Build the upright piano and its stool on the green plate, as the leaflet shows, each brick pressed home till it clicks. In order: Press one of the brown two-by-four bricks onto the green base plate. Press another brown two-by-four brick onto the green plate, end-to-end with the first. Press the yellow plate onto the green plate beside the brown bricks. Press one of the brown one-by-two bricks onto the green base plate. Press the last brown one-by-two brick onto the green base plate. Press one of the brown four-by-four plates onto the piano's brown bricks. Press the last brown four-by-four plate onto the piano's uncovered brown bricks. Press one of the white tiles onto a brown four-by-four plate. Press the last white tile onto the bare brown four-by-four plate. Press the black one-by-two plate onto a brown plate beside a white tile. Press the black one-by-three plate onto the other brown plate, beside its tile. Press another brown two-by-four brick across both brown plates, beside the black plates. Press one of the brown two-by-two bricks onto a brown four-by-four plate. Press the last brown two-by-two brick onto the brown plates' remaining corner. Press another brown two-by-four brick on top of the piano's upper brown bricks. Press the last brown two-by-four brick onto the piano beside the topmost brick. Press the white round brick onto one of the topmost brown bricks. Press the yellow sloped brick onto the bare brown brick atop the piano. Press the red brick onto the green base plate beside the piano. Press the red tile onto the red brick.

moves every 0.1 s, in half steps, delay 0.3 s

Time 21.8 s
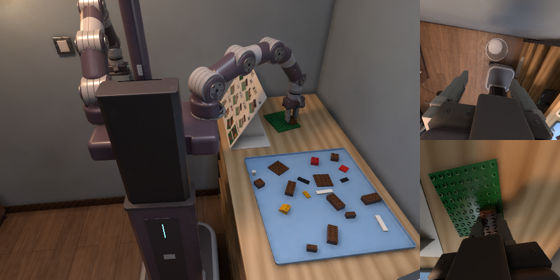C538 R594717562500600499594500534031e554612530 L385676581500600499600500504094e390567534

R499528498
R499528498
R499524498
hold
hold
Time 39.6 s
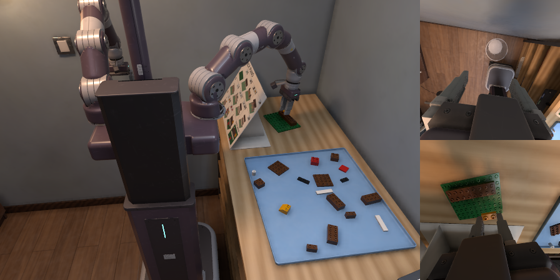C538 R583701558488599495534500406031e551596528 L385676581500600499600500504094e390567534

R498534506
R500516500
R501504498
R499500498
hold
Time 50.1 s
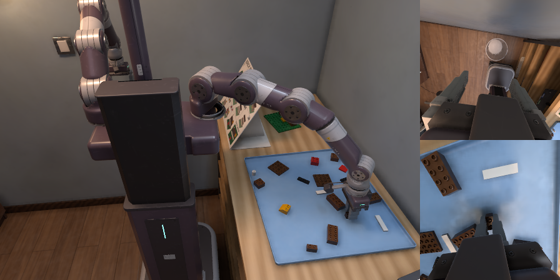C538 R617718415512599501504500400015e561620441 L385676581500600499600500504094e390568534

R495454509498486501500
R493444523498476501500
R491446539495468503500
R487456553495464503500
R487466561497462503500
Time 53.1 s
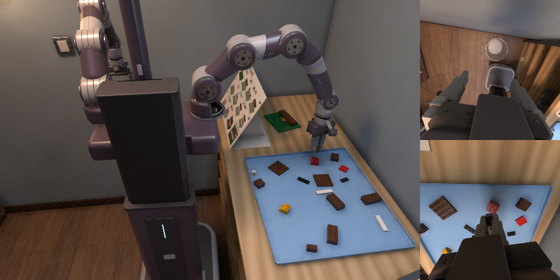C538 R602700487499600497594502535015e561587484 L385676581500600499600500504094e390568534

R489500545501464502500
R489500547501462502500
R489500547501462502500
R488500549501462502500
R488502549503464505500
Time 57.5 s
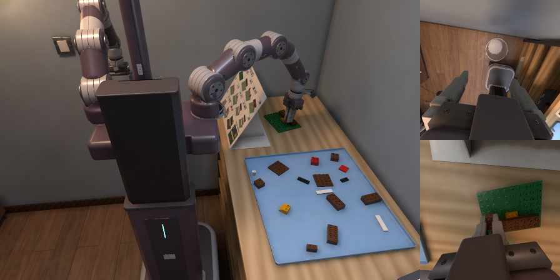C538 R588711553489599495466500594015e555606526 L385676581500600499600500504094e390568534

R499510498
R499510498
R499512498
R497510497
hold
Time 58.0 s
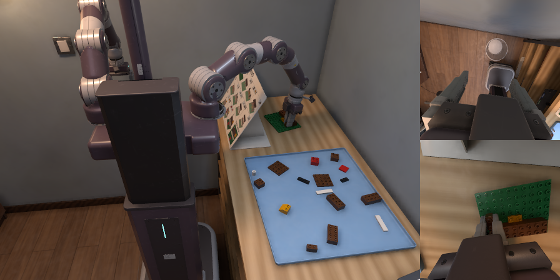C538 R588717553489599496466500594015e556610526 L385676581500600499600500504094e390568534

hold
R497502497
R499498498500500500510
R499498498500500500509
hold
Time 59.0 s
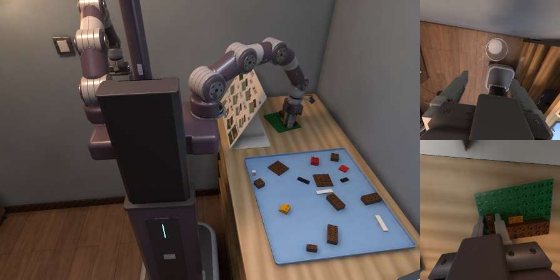C538 R589718553489599496466500594024e556611526 L385676581500600499600500504094e390568534

R497462458497532497503
R497470451497536497500
R500476450497536497504
R498482449496536499500
R498486449496538499500
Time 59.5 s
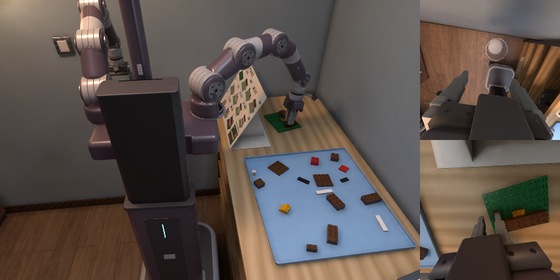C538 R588709547490599496480502598025e555601522 L385676581500600499600500504094e390568534

R497488451497538497500
R499488454497536497500
R498490456496536499500
R497490458496538499500
R497492458497538497500
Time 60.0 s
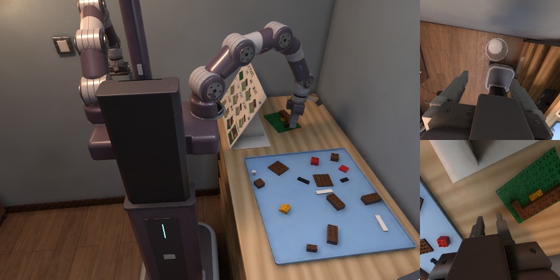C538 R588705534491600497516504599029e556593514 L385676581500600499600500504094e390568534

R497494458497536497500
R497494460496536499500
R499492460497536497500
R499494460497536497500
R498494462499536498500
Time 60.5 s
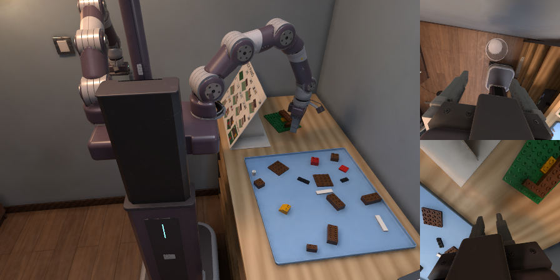C538 R588703522493600498549506587029e556588508 L385676581500600499600500504094e390568534

R498496462499536498500
R498496462496538499500e507490481 Le501500498
R496496462496538499500
R498496462499536498500
R496496462499536498500
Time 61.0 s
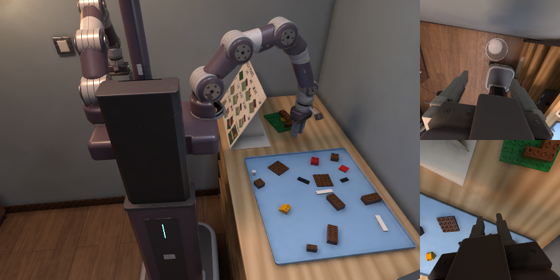C538 R588702512494600498576505564029e557586501 L385676581500600499600500504094e390568534

R496496462499538498500
R498496462499536498500
R499496460499536498500
R499496460499536498500
R497496458499538498500
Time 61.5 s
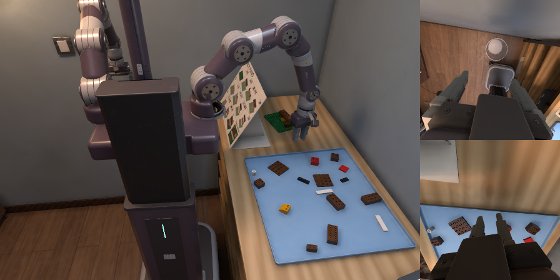C538 R588701502496600498594505533029e558583495 L385676581500600499600500504094e390568534

R495498457499538498500
R497498458498536499500
R498498456498536499500
R499500454501538498500
R497500451501536498500
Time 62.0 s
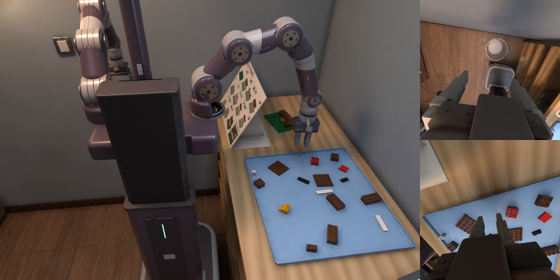C538 R588701491497600499600503498029e558582488 L385676581500600499600500504094e390568534

R498500449499536498500
R498500449499536498500
R498502449499536498500
R497504451501532498500
R497504458500528500500
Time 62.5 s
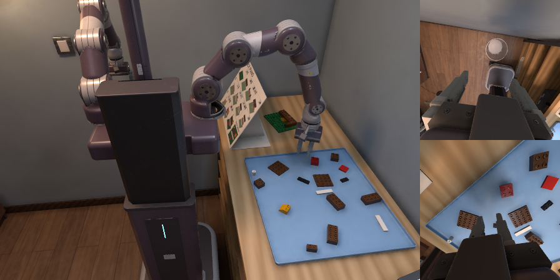C538 R588702478498600500593501463029e558582479 L385676581500600499600500504094e390568534

R499506468500522500500
R498506477498516499500
R496508484498510499500
R496510491501506498500
hold
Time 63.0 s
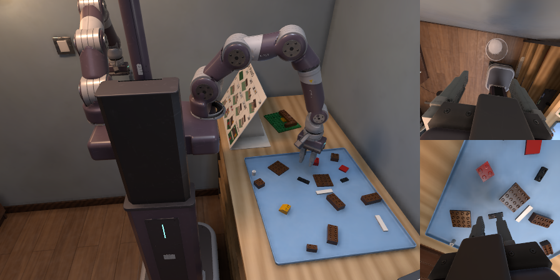C538 R588703467499600500579501438029e558583471 L385676581500600499600500504094e390568534

R499500498
hold
hold
B500500499
B496503489
B489508472
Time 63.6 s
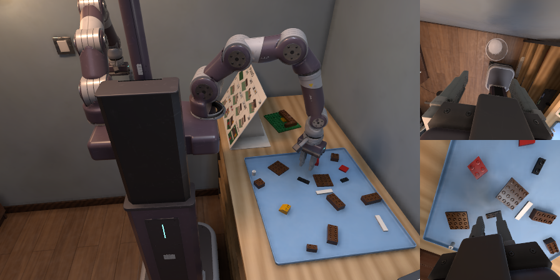C538 R588705464500600500575500434029e558585469 L385676581500600499600500504094e390568534

R497498495500500500500 B483512457
B481514451
B482513455
B487510468
hold
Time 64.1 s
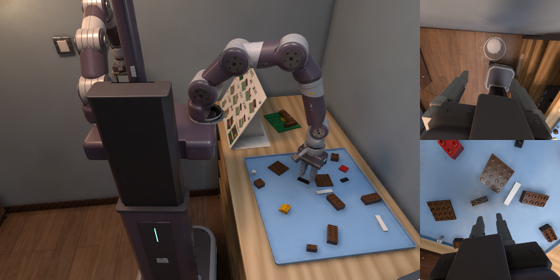C538 R584705445500600500569500427029e555585456 L393676581500600499600500495094e393568533

hold
hold
hold
hold
hold
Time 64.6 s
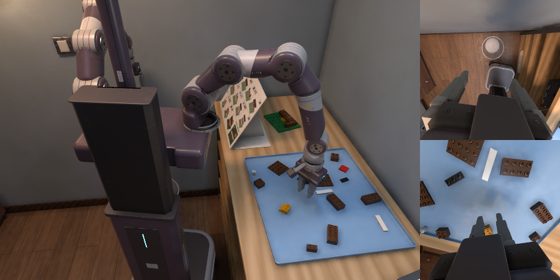C538 R579705431500600500563500422029e550585440 L399676580500600499599500487094e396568533

hold
hold
hold
hold
R497482488500506500500
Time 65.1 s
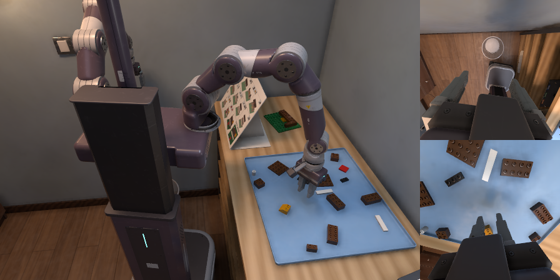C538 R579705430500600500563500422029e550585440 L399676580500600499599500487094e396568533

R495468473500512500500
R491474451500522500500
R489488434500530500500
R491498429500534500500
R493504433500534500500
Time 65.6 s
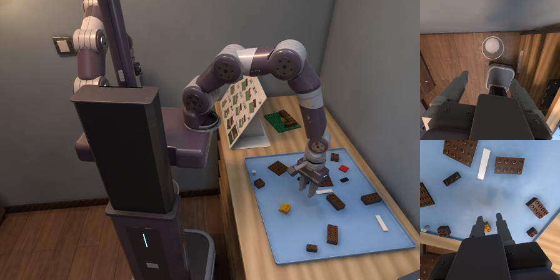C538 R578701427500600500558500419029e548583439 L399676580500600499599500487094e396568533

R490506439500534500500
R490506443498534500500
R492508443498534500500
R492510443500534500500
R492514443500534500500
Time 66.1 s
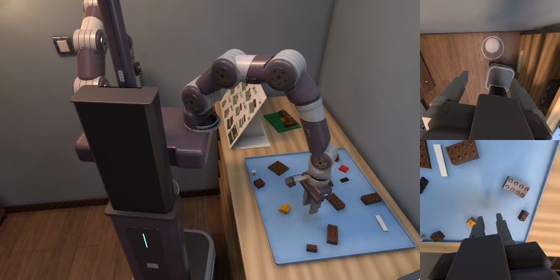C538 R576702409500600500529500404029e545585428 L399676580500600499599500487094e396568533

R492514441498532500500
R492516441498530500500
R491518449498526500500
R494516459498520500500
R495516469498514498500
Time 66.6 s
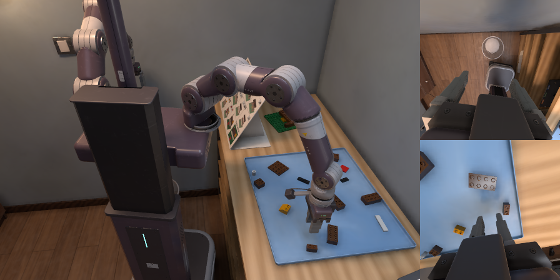C538 R575706393500600500498500400029e543592419 L399676580500600499599500487094e396568533

R496516481500508498500
R497514492500504500500
R498506498498502500500
hold
hold
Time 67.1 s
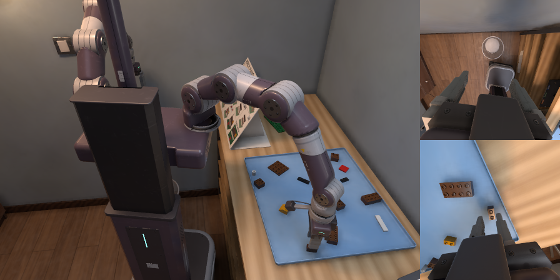C538 R574711384500600501483501401029e541599413 L399676580500600499599500487094e396568533

hold
hold
hold
R500500502
hold
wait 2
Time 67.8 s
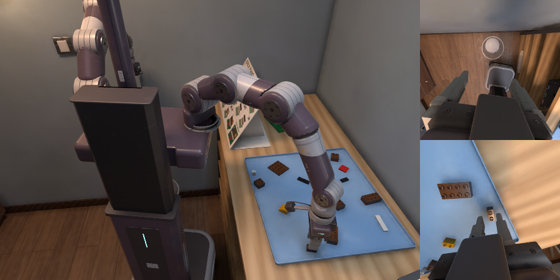C538 R574712384500600500482500402029e542600413 L399676580500600499599500487094e396568533

R500512496500502500497
R503526494
R502530496
R500526498
R498516500
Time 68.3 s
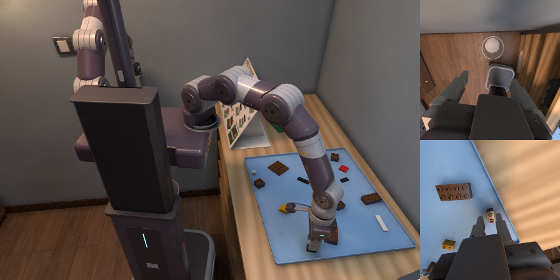C538 R574714383500600500482500402026e542601412 L399676580500600499599500487094e396568533

hold
hold
R498496502500500500474
R498498502
hold
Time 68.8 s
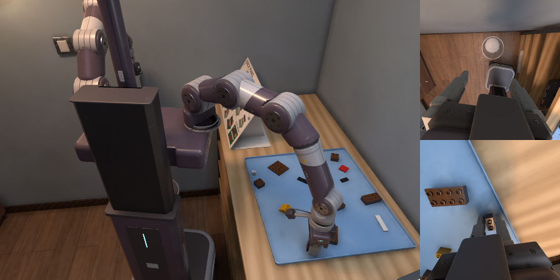C538 R575719383500600500482500402026e543607411 L399676580500600499599500487094e396568533

hold
hold
hold
R500480518500496500500
R502462538500488500500
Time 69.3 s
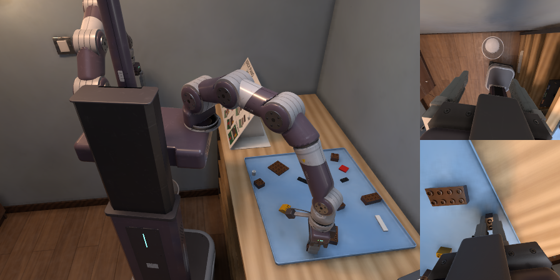C538 R574719383500600500482500402015e543607412 L399676580500600499599500487094e396568533

R503460567500478500500
R504466593502470500500
R507472601502466500500
R507478601502464500500
R506482593502462500500
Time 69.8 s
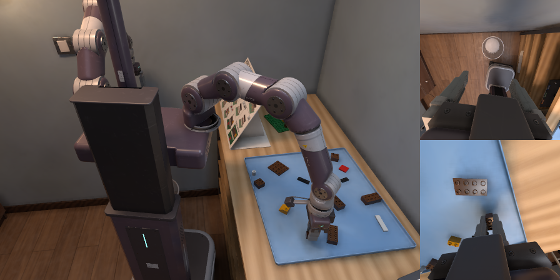C538 R575712394500600499494499400015e544599416 L399676580500600499599500487094e396568533

R505484589502462500500
R505486585502462500500
R504488581502462500500
R504488579500462500500
R506488581500462500500
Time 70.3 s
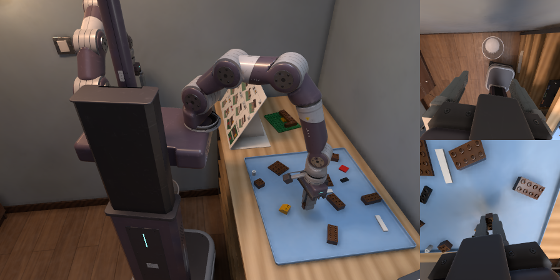C538 R578707420500600499528499404015e548589432 L399676580500600499599500487094e396568533

R504490579502462500500
R506490579502462500500
R505492585502462500500
R507492587502462500500
R507492591502464500500
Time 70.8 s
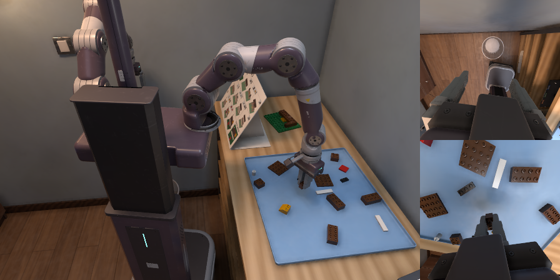C538 R579705441500600499560499420015e551584447 L399676580500600499599500487094e396568533

R506492597502464500500
R506494593502466500500
R505496583502472500500
R505500567502478500500
R503504551502484500500
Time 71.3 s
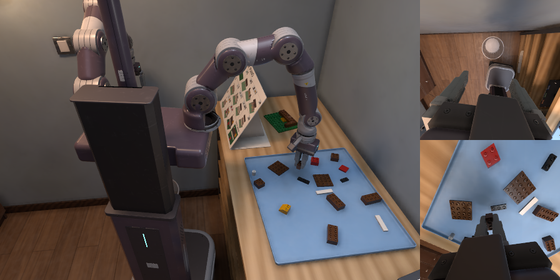C538 R581703466500600499584500445015e552582464 L399676580500600499599500487094e396568533

R501508532502490498500
R500510516502494498500
R499506506
hold
hold
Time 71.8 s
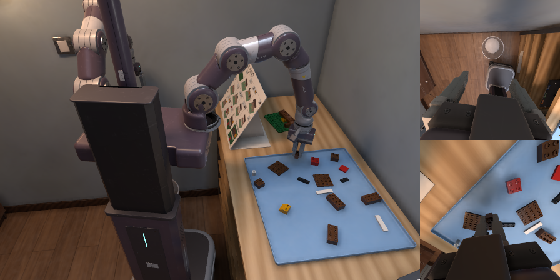C538 R582704481500600500591500459015e552584475 L399676580500600499599500487094e396568533

hold
hold
R498498498
R498498496
hold
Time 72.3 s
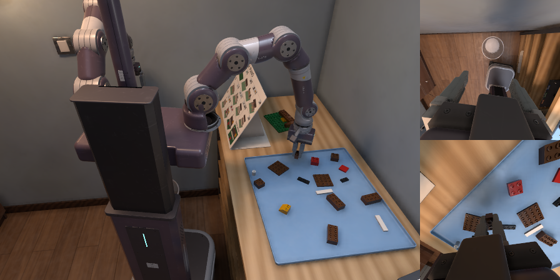C538 R583705482500600500592500460015e553585475 L399676580500600499599500487094e396568533

hold
hold
B502498505
B508494519
B515490536
B519487547
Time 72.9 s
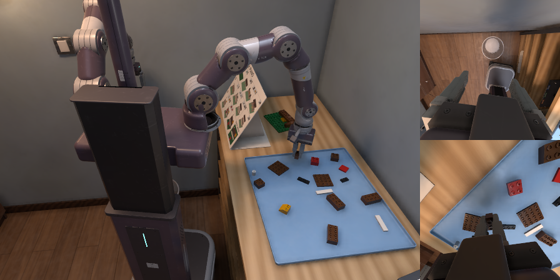C538 R583705481500600500592500460015e553585475 L399676580500600499599500487094e396568533

B519486547
B515489537
B507495517
hold
hold
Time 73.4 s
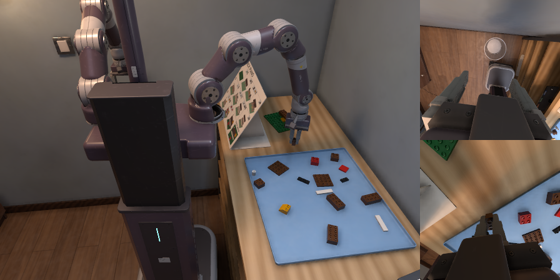C538 R584705507500600500596500472015e555585497 L389676581500600499600500500094e392568534

hold
hold
hold
hold
hold
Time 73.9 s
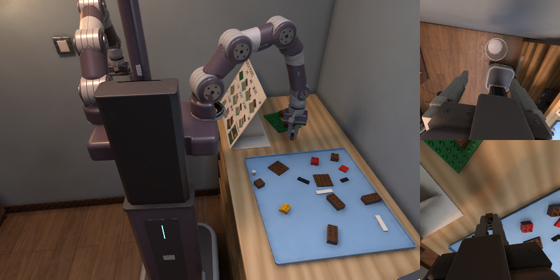C538 R584705512500600501597500475015e555585502 L386676580500600500600500503094e391568533

hold
R496484505500494500500
R498474516500486500500
R497474528500476500500
R496482538500468500500
